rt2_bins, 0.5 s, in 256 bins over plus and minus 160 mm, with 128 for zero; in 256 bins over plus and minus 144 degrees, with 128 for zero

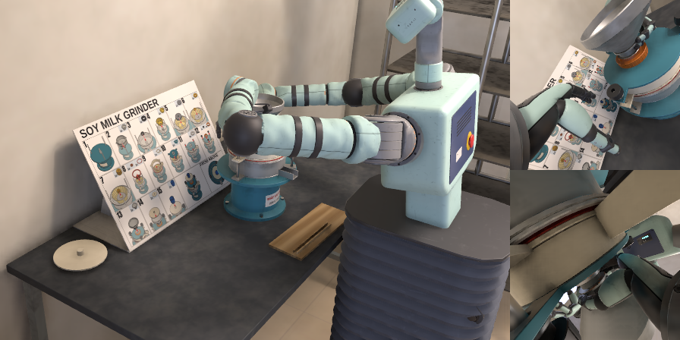R 533 -11 281, 9 99 11, -99 10 -13, 49, tips 14 15 104, 17 73 106, 4 79 105. L 526 152 281, 0 0 -100, -84 55 0, 81, tips 13 10 103, 20 -89 104, 5 -89 105. Base. Camera -294 1413 978, 44 -77 -46, -85 -52 5

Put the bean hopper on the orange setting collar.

0 128 128 128 128 128 128 31 127 114 127 128 137 127 128 133 128 128 128 128 128 128 128 0 128 128 128 128 128 128 128 128 128 128 128 128
